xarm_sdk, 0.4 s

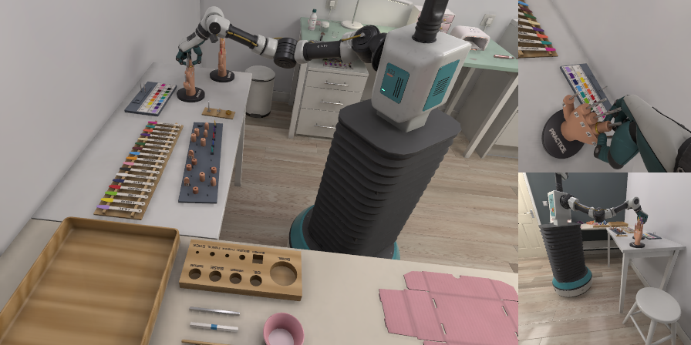R 501 -706 914, -4 -17 -98, 96 -28 1, 11, tips 17 28 107, 18 64 108, 6 44 67, -10 42 60, -21 40 54. Base. Camera 996 559 1516, -44 -60 -66, -85 53 8
arm.set_servo_cartesian([501.4, -706.1, 914.1, 179.6, 10.1, 73.9])
arm.set_gripper_position(95)
arm.move_thumb(17.4, 28.2, 107.5)
arm.move_index(17.5, 63.9, 108.4)
arm.move_middle(6.4, 44.0, 66.7)
arm.move_ring(-9.6, 41.8, 59.9)
arm.move_little(-21.1, 40.0, 54.3)
base.move(0.0, 0.0, 0.0)

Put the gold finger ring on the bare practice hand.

arm.set_servo_cartesian([501.6, -705.7, 919.0, 179.7, 10.1, 73.9])
arm.set_gripper_position(144)
arm.move_thumb(17.4, 24.5, 107.1)
arm.move_index(16.8, 69.8, 108.4)
arm.move_middle(6.4, 42.8, 74.3)
arm.move_ring(-9.6, 40.0, 64.1)
arm.move_little(-21.1, 39.0, 58.5)
base.move(0.1, 0.1, 0.0)
